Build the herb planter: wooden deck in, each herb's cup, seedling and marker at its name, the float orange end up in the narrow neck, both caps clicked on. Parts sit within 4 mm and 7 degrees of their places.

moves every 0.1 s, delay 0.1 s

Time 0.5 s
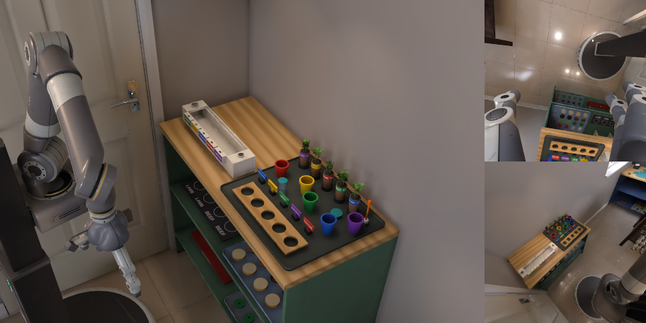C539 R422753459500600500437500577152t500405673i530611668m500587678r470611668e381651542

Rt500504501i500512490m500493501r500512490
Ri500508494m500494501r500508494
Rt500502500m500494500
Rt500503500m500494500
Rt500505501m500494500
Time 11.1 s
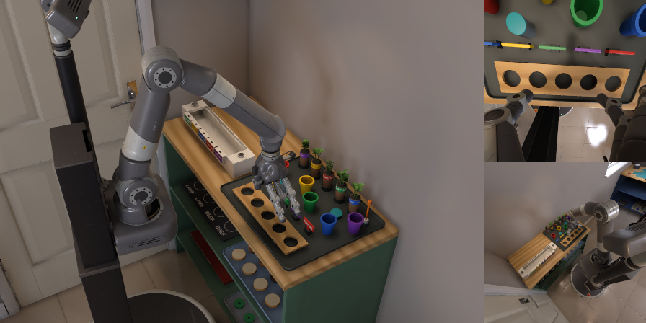C539 R524802573500600498550498413120t500427676i530626655m500571678r470626655e449671557

hold
hold
hold
R499510500
R499522500
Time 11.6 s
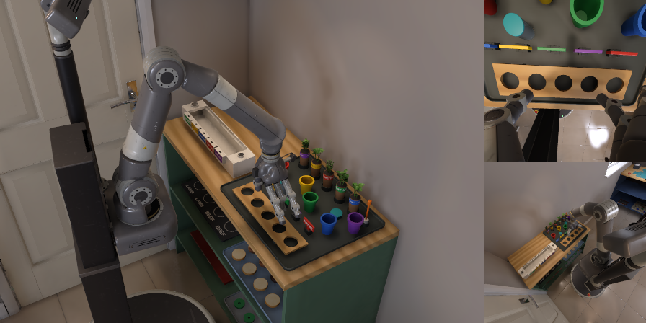C539 R524804573501600499549498413120t500427676i530626655m500571678r470626655e450671558

R500532500
R500536500
R499532500
R499523500
R499512500
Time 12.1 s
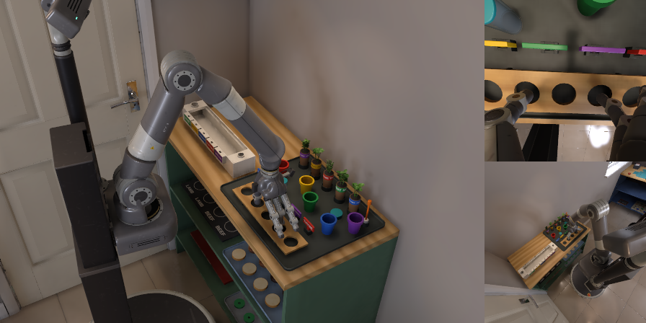C539 R524821573501600499549499413120t500427676i530626655m500571678r470626655e461676562

R500504500500500500500
hold
hold
Rt500510500m500490500
Rt500513500m500480502
Rt500512500m500480501
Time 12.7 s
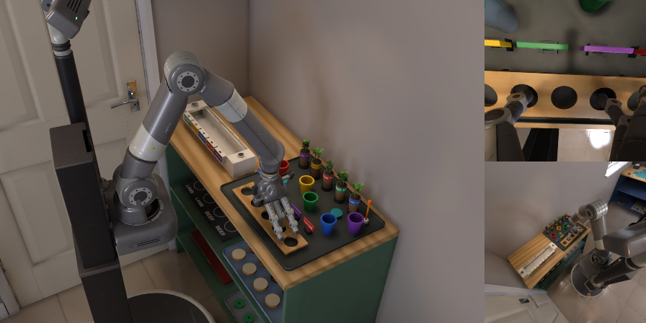C539 R524822573501600499549499413111t500431676i530626655m500566678r470626655e462677562

Rm500482500
Rt500503500m500487498
Rt500507499m500483498
Rt500511499m500481498
Rt500514499m500481498
